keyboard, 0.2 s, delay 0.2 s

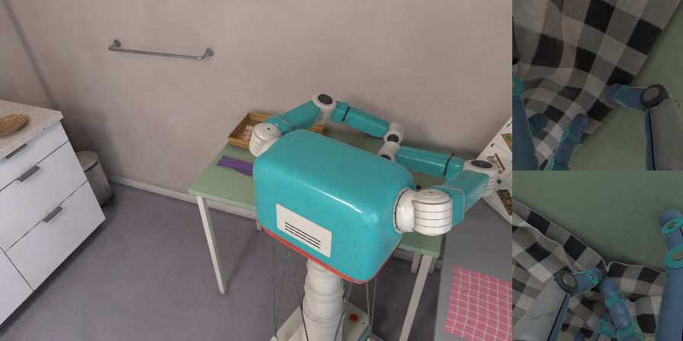R 404 1066 1123, 4 100 7, -74 -1 67, 0, tips 0 -3 123, 75 0 122, 0 8 123, -75 0 122. L 445 1072 1230, 0 100 -2, -77 1 63, 31, tips 0 23 123, 95 0 110, 0 -22 123, -94 0 110. Base. Camera 1095, -6 62 78, 100 9 0

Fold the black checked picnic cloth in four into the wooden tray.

L> a1 f2 s1
